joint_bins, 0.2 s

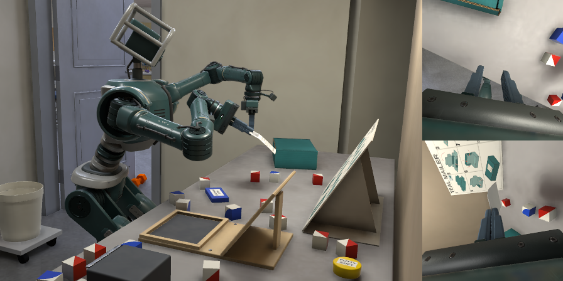R joints 77 32 -69 137 -154 112 -9, 456 -103 963, 89 -4 -46, -46 2 -89, 0. L joints 119 41 -108 100 112 -88 57, 453 182 923, 0 0 -100, 2 -100 0, 34. Torso joints 245. Base. Camera 504 -1579 1218, -12 97 -19, 99 13 3

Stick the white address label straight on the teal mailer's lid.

144 116 111 128 136 133 149 0 128 128 128 127 129 127 128 79 127 128 128 128
